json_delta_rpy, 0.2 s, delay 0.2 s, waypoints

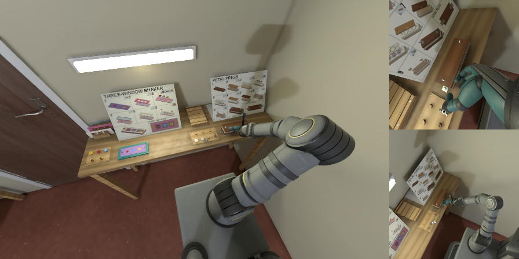R 438 -204 912, 67 54 -51, 12 -76 -64, 19, tips 13 17 91, 14 61 91, 5 36 62. Base. Camera 12 138 1543, 59 -16 -79, -26 -96 0

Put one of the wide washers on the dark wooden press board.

{"arm": {"position": {"x": 2.1, "y": 14.2, "z": 0.6}, "rotation": {"roll": -7.2, "pitch": 0.5, "yaw": 9.5}, "thumb": {"thumb_x": 0.4, "thumb_y": 0.4, "thumb_z": -0.5}, "index": {"index_x": -0.7, "index_y": 1.4, "index_z": 0.3}, "middle": {"middle_x": 0.4, "middle_y": 0.0, "middle_z": 0.2}}, "base": {"forward": -0.1, "left": 0.3, "turn_left": 0.0}}
